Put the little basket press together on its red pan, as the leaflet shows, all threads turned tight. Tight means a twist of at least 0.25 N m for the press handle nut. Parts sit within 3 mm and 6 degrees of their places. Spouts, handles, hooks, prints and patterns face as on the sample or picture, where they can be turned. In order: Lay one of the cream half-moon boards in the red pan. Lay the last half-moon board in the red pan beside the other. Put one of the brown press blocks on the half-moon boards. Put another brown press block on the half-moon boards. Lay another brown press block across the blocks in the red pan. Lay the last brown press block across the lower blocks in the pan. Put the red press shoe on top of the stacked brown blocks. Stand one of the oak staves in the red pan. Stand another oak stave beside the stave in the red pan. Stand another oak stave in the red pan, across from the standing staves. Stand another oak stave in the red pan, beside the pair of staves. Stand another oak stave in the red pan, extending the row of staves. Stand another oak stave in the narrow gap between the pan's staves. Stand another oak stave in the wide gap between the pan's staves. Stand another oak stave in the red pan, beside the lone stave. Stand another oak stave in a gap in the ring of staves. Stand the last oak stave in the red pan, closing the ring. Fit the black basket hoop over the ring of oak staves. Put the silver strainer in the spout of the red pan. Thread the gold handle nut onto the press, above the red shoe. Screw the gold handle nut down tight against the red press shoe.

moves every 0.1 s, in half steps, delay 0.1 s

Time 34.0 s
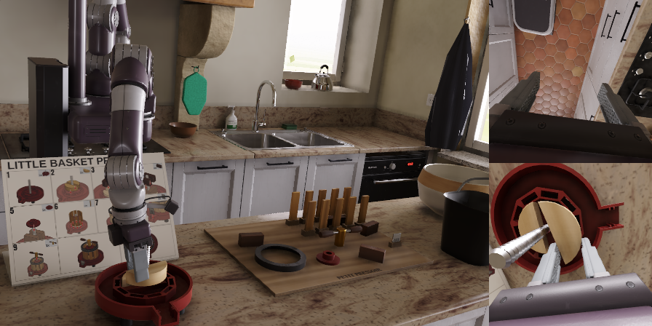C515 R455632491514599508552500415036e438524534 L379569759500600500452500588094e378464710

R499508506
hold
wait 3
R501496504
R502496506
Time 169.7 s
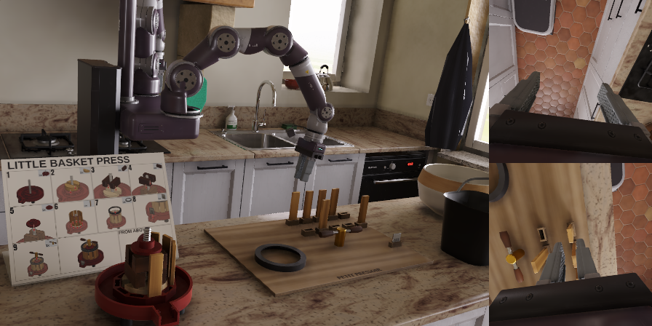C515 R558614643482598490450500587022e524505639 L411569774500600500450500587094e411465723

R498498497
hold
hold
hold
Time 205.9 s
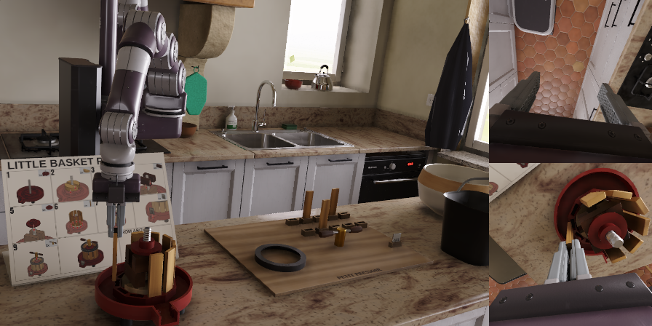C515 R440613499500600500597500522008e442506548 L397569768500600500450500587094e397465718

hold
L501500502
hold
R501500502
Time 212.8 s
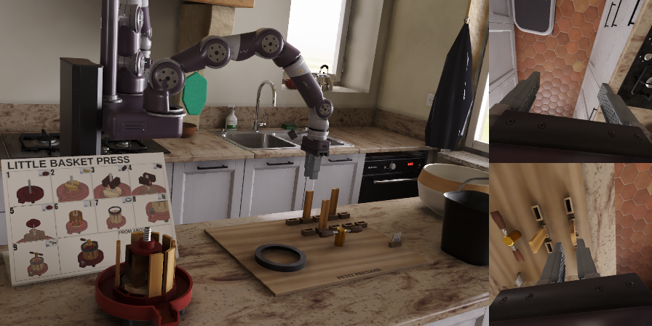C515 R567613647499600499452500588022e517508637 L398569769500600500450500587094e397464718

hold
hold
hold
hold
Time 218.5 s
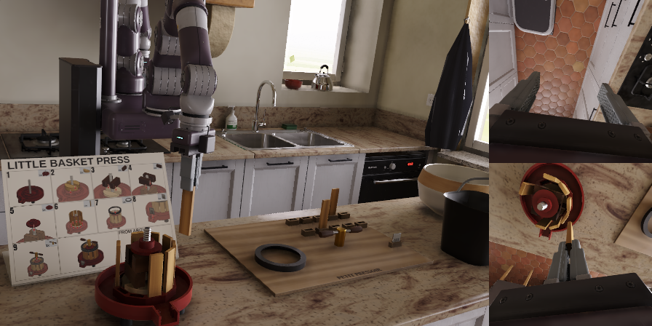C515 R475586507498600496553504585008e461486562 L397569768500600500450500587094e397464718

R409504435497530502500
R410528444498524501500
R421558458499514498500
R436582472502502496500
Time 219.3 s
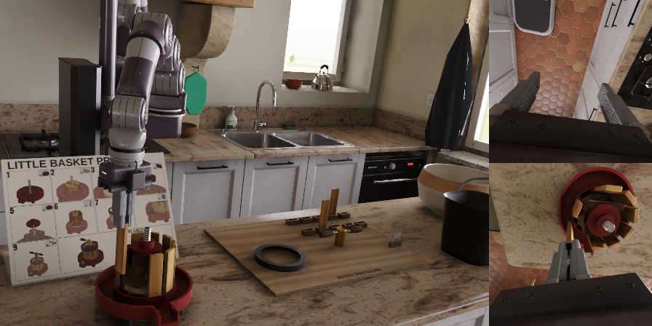C515 R445605489499600499568501574008e446508547 L397569768500600500450500587094e397464718

R499532506
hold
hold
hold
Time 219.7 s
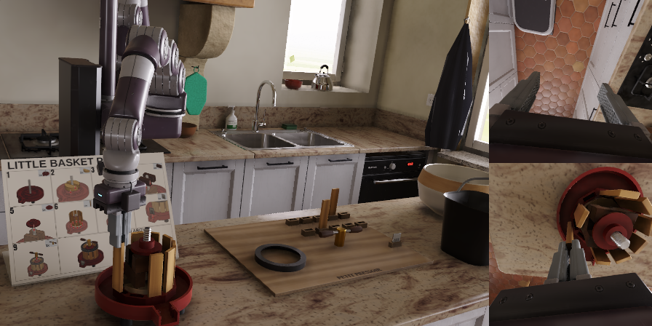C515 R444614489500600500566500575008e444514545 L397569768500600500450500587094e397465718

hold
hold
R502498506
hold
R503496505
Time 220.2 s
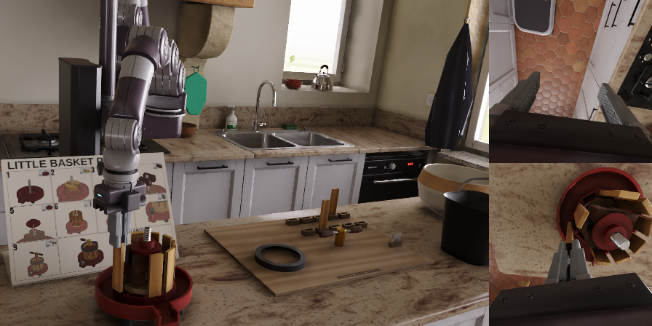C515 R444614490500600500566500575008e444514545 L397569768500600500450500587094e397464718

R502496503
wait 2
R502498506
R504500509
R508500511
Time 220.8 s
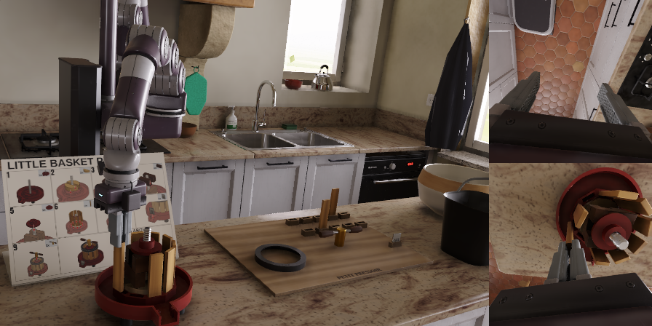C515 R444614490500600500566500575008e445513545 L397569768500600500450500587094e397464718

R508500511
R508502511
R508504511
R506506508
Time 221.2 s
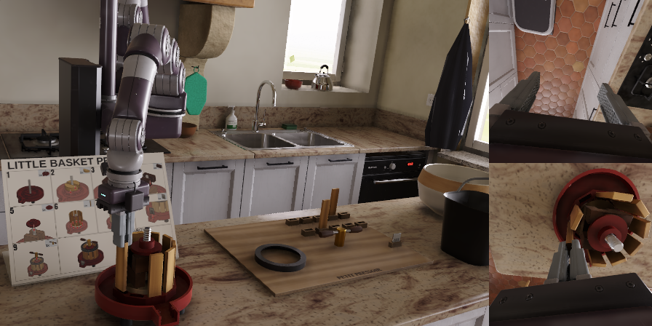C515 R446614492500600500566500575008e445512546 L397569768500600500450500587094e397464718

R502508506500498500500
R501510504
R500510503
R501508502
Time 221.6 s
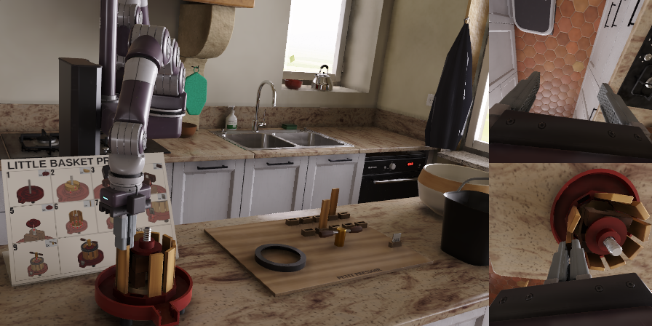C515 R446617492500600500565500576008e446513545 L397569768500600500450500587094e397464718

R501508502
R502508503
R501508504
R501508504
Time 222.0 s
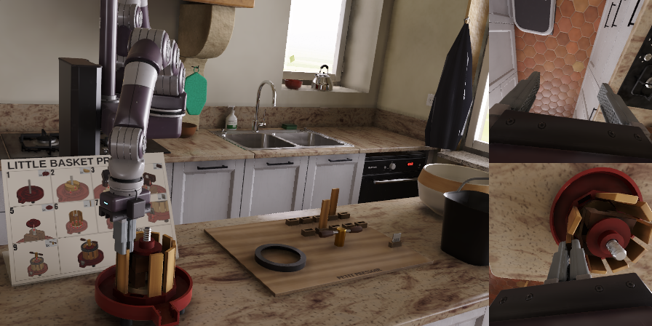C515 R446619492500600500565500576008e446515545 L397569768500600500450500587094e397464718

R500508503
R501504502
hold
R501496502
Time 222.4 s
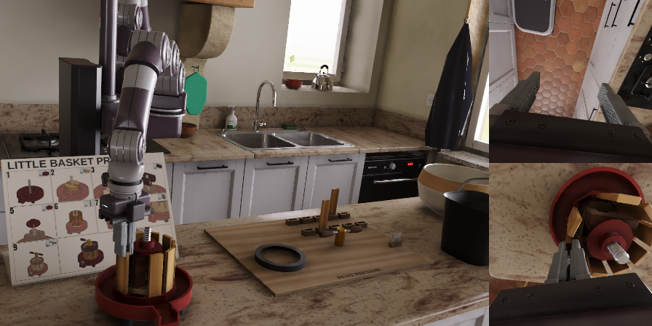C515 R446620492500600500565500576008e446516544 L397569768500600500450500587094e397464718

hold
hold
hold
R501496504
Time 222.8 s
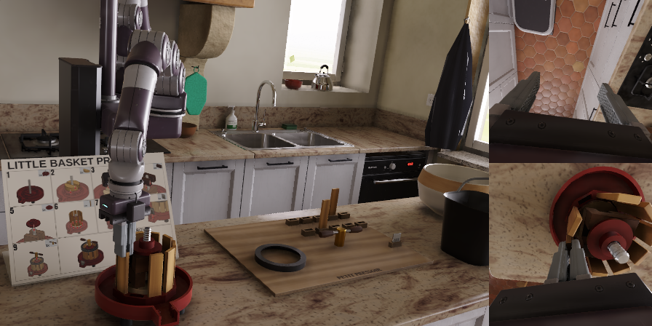C515 R446620492500600500565500576008e446516544 L397569768500600500450500587094e397465718

hold
R501494504498500501510
R500494503498500501508
hold
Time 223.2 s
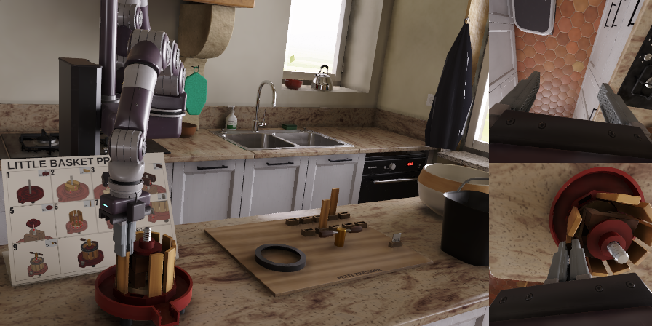C515 R446620492500600499565500576016e446516545 L397569768500600500450500587094e397464718

hold
R502488503
R502468503
R503442505
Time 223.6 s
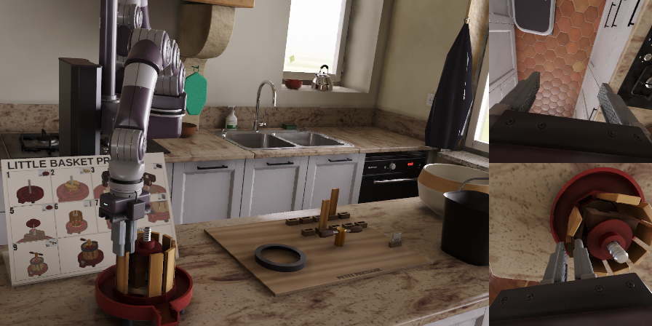C515 R446619492500600499565501576016e446515545 L397569768500600500450500587094e397464718

R507418510
R525418529500494497500
R551434557502486496500
R570460578503480498506
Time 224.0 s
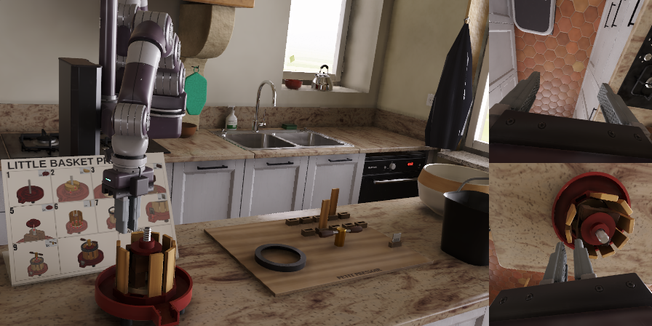C515 R448605494500600499564501577016e447504549 L397569768500600500450500587094e397464718

R580482588503478498500
R584496590502478496500
R584504590502478496500
R583506588502478496500
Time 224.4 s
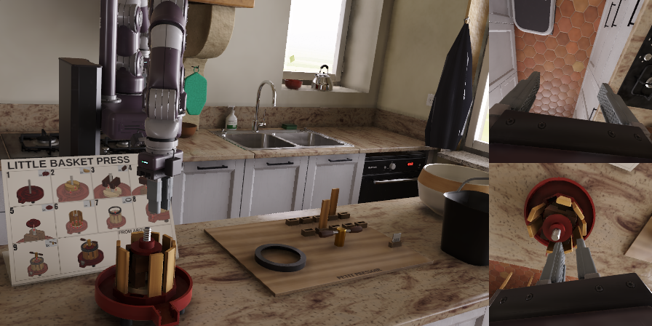C515 R464600511503600500552499585022e455492558 L397569768500600500450500587094e397464718

R581508589504478495500
R581508589504476495500
R582508591502476496500
R584506590502478496500
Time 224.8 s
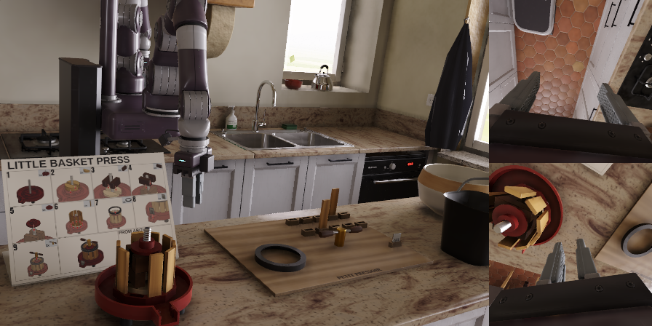C515 R481602528505600502538497592022e465487565 L397569768500600500450500587094e397464718

R583506588501478494500
R583508588501478494500
R583508588501476494500
R580506588503478493500
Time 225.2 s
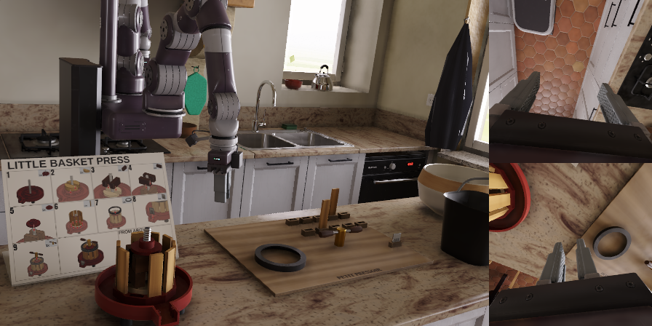C515 R498603546507600502523496597022e475485573 L397569768500600500450500587094e397464718

R583506588503478493500
R583508588501478494500
R583508588501476494500
R582506587501476494500
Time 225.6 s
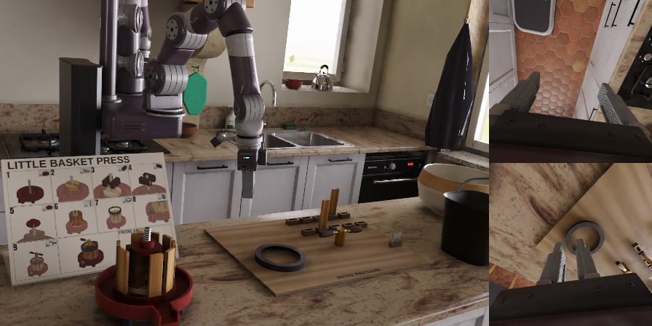C515 R515605564510599504507495600022e486485583 L397569768500600500450500587094e397464718

R583506588501478494500
R584506587501478494500
R582506587501478494500
R583506585500478493500
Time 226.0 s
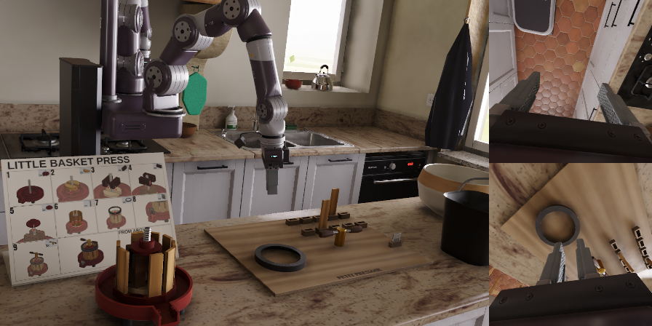C515 R532606581512599506491495599022e496487593 L398569769500600500450500587094e397464718

R583508585500478493500
R583508588500476493500
R583506588501476494500
R584506587500478493500
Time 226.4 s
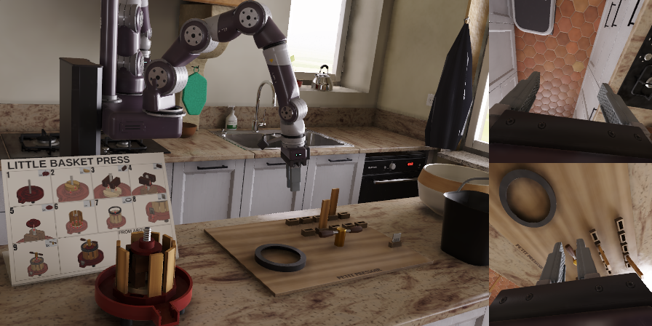C515 R549608599514599507475497597022e505492605 L398569769500600500450500587094e397464718

R583506588500478493500
R582506587500478493500
R581506585500478493500
R568512572500482493500
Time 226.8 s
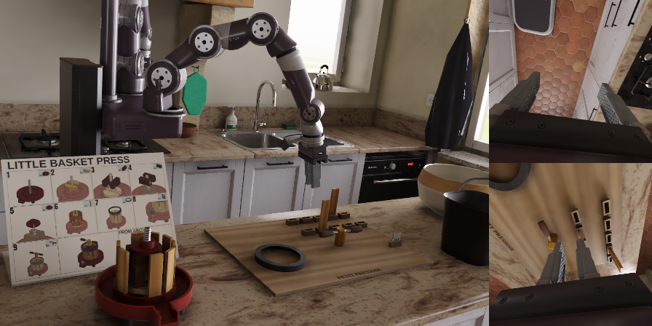C515 R566610617517598508460499592022e512499615 L398569769500600500450500587094e397464718

R548520549501488494500
R524522527500494497500
R509512509
hold
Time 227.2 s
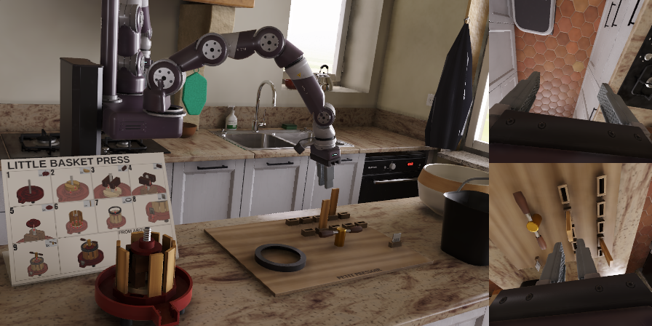C515 R577613628518598510451500587022e517507622 L398569769500600500450500587094e397464718

hold
hold
hold
hold
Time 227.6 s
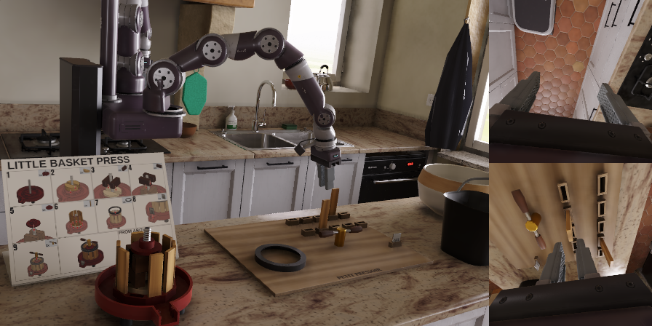C515 R577614628519598510451501587022e517507622 L398569769500600500450500587094e397464718

hold
R496498498
hold
hold
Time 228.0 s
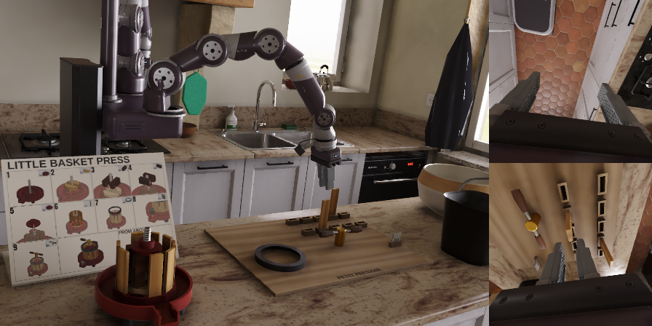C515 R577614628519598510451501587022e517507622 L398569769500600500450500587094e397464718

hold
R502518499500498500500
R503536500
R506548501501498502500
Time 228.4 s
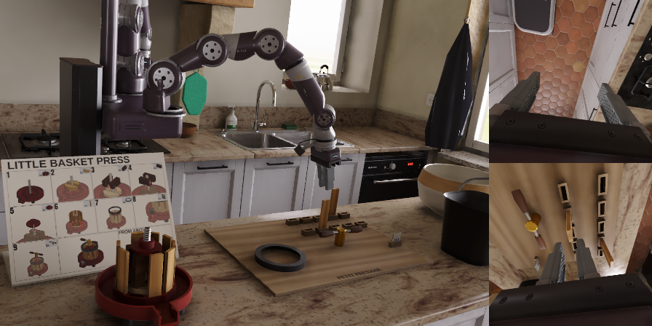C515 R577615628519598510451501587022e518508622 L398569769500600500450500587094e397464718

R507546503
R504540502
R501528502
R500512500
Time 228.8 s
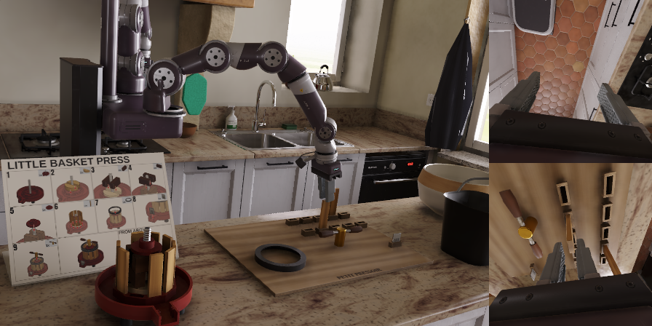C515 R578625628517598510450500587022e521517622 L398569769500600500450500587094e397464718

hold
hold
R498498501499500498478
R498498501
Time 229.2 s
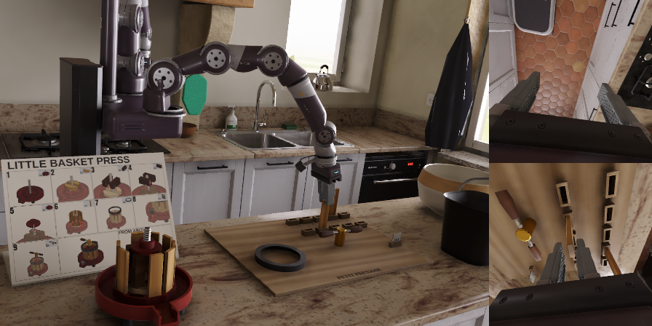C515 R579627628518598510450500587022e521519622 L398569769500600500450500587094e397464718

R497498500500500500500
hold
R497494500
R497476500
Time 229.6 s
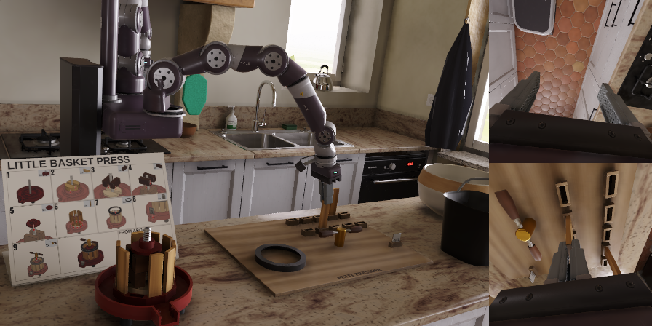C515 R579627629518598510450500587008e521519622 L398569769500600500450500587094e397464718

R495458496
R484448482500502500500
R468448462500504500500
R447460440498506501500
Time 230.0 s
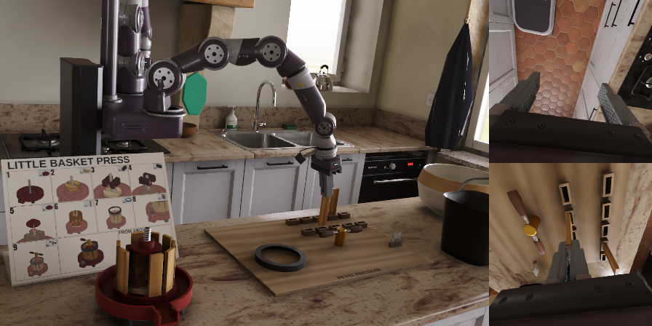C515 R577619626518598510451500587008e519513621 L398569769500600500450500587094e397464718

R431470421498508501500
R424476411500508503500
R425476409500508503500e470452445
R426478410498510501500
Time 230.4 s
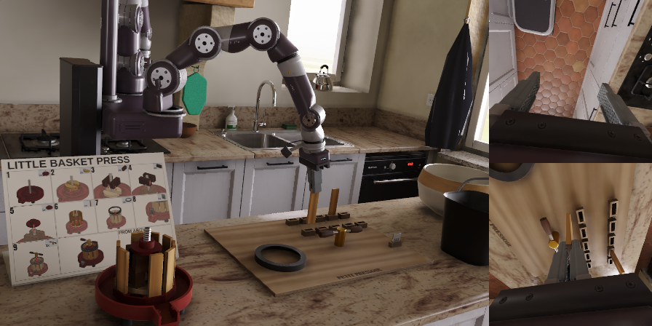C515 R564612610519598509455500590008e513501612 L398569769500600500450500587094e397464718

R426480413498510501500
R424478414497510502500
R424478411497510502500
R424478411498510501500
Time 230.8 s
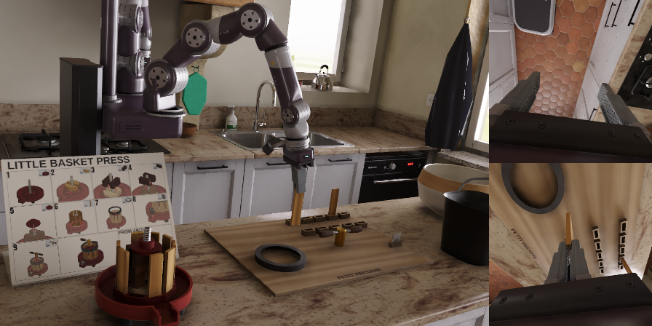C515 R549608592519598506462501592008e505493602 L398569769500600500450500587094e397464718

R423478413498510501500
R424478411498512501500
R424478411498512501500
R426480413497512502500
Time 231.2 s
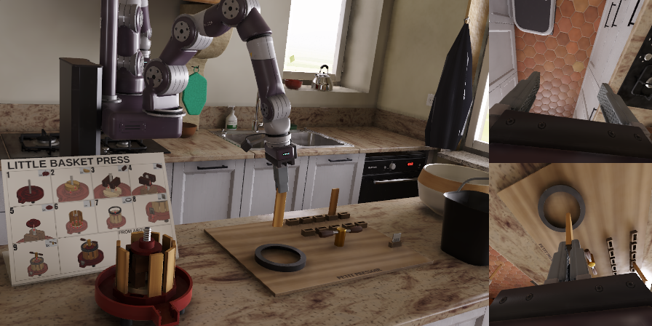C515 R534603574520598505469502595008e495487591 L398569769500600500450500587094e397464718

R426480413496512501500
R426478413497512500500
R426478413498512501500
R426478413498512501500
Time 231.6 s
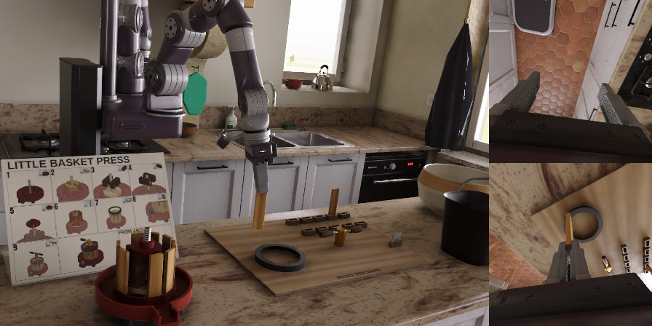C515 R519599556521598501477503597008e483484583 L398569769500600500450500587094e397464718

R427478412497512500500
R427478412497514500500
R427478412496514501500
R427478412496514501500
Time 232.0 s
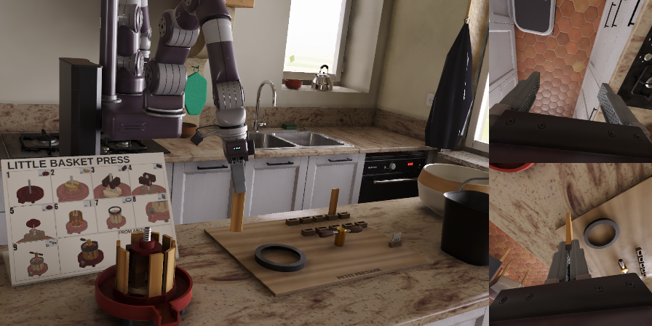C515 R504594537521598499486504599008e473482575 L397569768500600500450500587094e397464718

R427478412497514500500
R427480412497514500500
R427480412497514500500
R427480412496518498500
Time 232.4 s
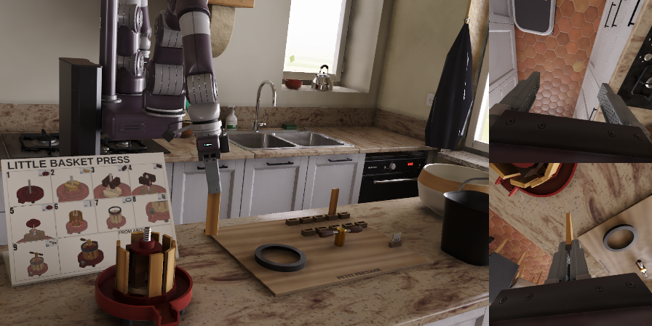C515 R489590519522598495496506600008e463483569 L397569768500600500450500587094e397464718

R428480409495520496500
R428480409492522496500
R428482409492522496500
R428494414494520495500
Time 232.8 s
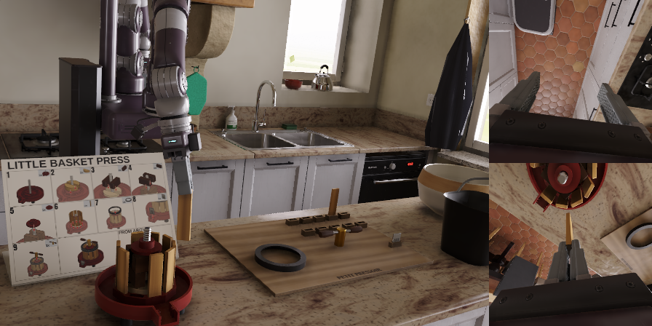C515 R475586501523597489510509599008e454487562 L397569768500600500450500587094e397464718

R426512418497518495500
R433544437502508499500
R443574457508498504500
R460598485512488506500
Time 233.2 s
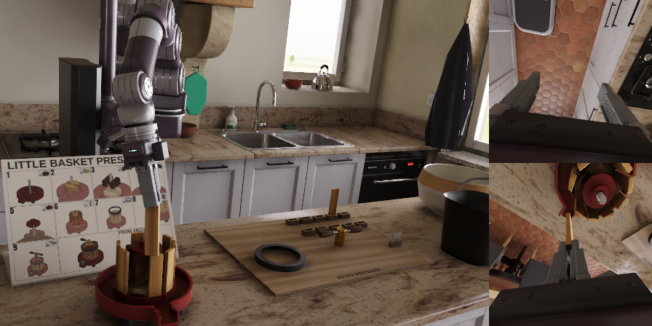C515 R460591486524596487518508598008e446497553 L397569768500600500450500587094e397464718

R472602503515484507500
R485586510511486505500
R493560510505492504500
R497528507
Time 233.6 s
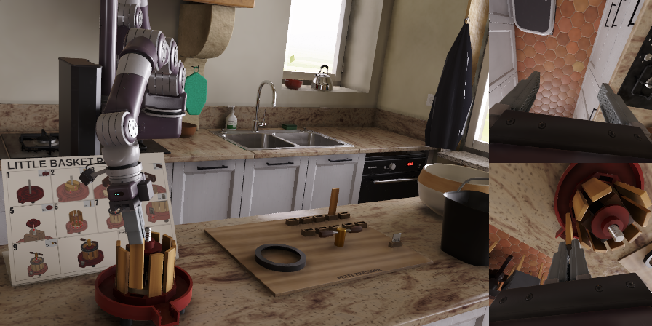C515 R455610485521598498509500600008e443516545 L397569768500600500450500587094e397465718

hold
R501500504
hold
hold
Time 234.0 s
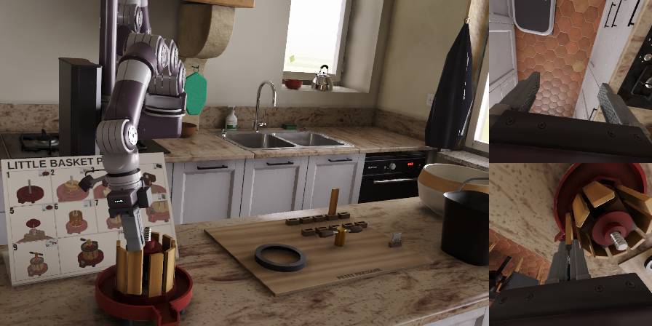C515 R454613485521598498508500600008e443518544 L397569768500600500450500587094e397465718

hold
R502496503
R503496505
hold
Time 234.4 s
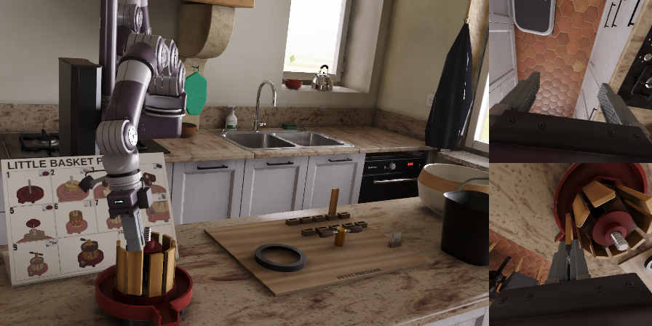C515 R455613485521598498509500600008e443518544 L397569768500600500450500587094e397464718

hold
hold
R502498506
R503498510
R502500513
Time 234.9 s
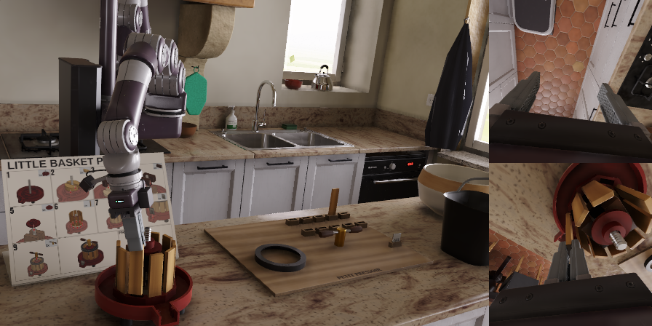C515 R455613486521598498509500600008e444518544 L397569768500600500450500587094e397464718

R502500516
R502500513498500501500
R502502513
R503506510
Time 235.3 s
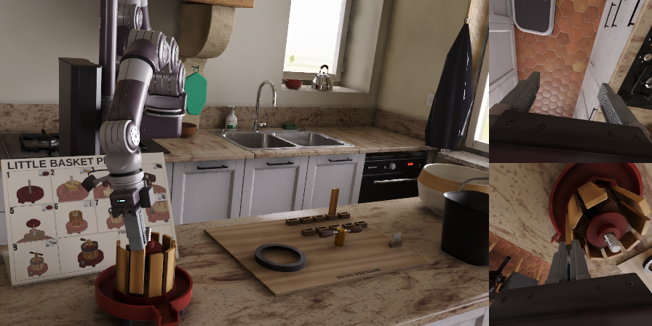C515 R455614488520598498509500600008e444516545 L397569768500600500450500587094e397464718

R501508509
R501510504
R500508503
R501508502
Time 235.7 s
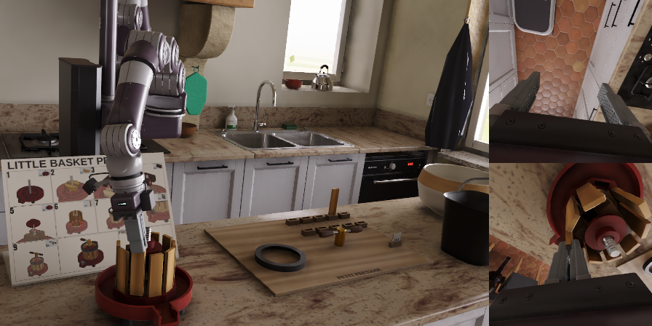C515 R455616489520598498508500600008e444517545 L397569768500600500450500587094e397464718

R501508504
R501510504
R501508504
R501508502
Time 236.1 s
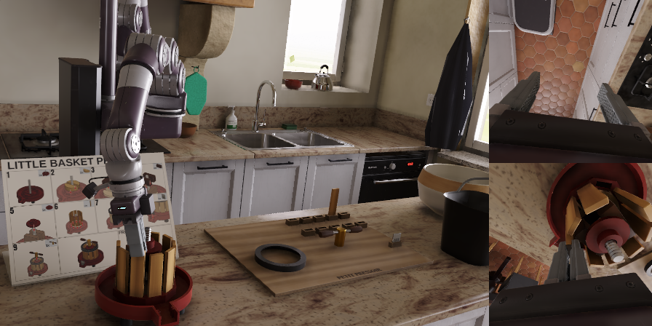C515 R455618489520598497509501600008e444518545 L397569768500600500450500587094e397464718

R501508502
R501506504
R501502504
hold
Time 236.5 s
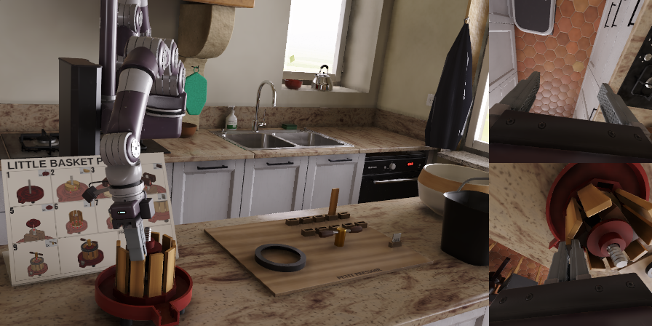C515 R455620489520598498508501600008e444520544 L397569768500600500450500587094e397464718

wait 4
R501496504
hold
hold
R501498504500500500510
